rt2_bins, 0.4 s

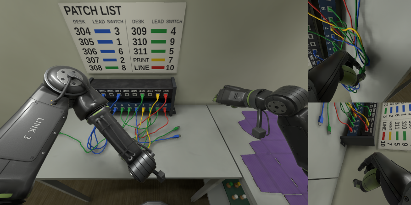R 493 -310 1006, 63 -33 -71, 46 89 0, 15, tips 15 26 124, 15 68 125, 6 43 75, -10 40 66, -21 39 60. L 335 134 830, 3 67 -74, -97 19 14, 0, tips 17 -36 124, 16 -57 126, 7 -45 63, -10 -42 56, -22 -41 51. Base. Head 0 42. Camera 106 -2 1351, 75 0 -67, 0 -100 0

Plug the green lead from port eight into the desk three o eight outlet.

0 128 128 128 128 128 128 214 128 128 128 128 128 128 128 128 128 128 128 128 128 128 128 134 143 119 128 128 104 255 128 128 128 128 128 128 128 128 128 128 128 128 128 128 128 128 128 128 128 128
